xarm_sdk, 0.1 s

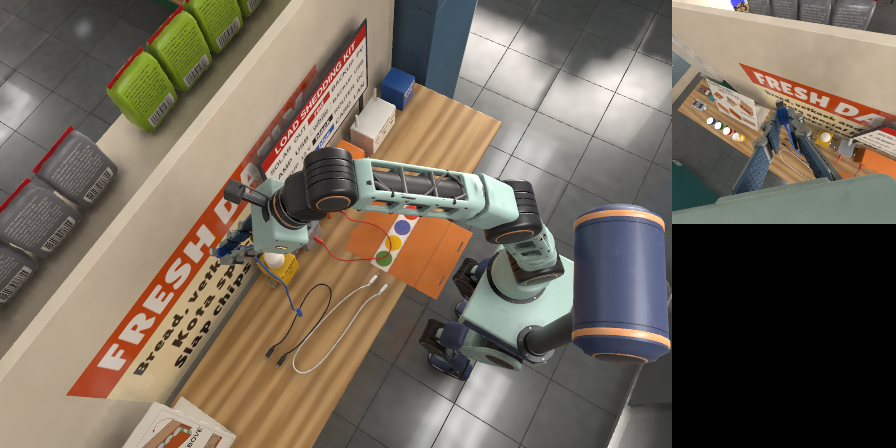R 504 384 651, 52 42 -75, 63 -78 0, 15. Base. Camera 166 489 1451, 24 -27 -93, -85 -52 -7
arm.set_servo_cartesian([504.1, 383.8, 651.1, 179.8, -41.6, 39.1])
arm.set_gripper_position(92)
base.move(0.0, 0.0, 0.0)

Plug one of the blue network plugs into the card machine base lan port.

arm.set_servo_cartesian([504.0, 383.8, 651.2, 179.8, -41.5, 39.1])
arm.set_gripper_position(49)
base.move(0.2, 0.0, 0.0)
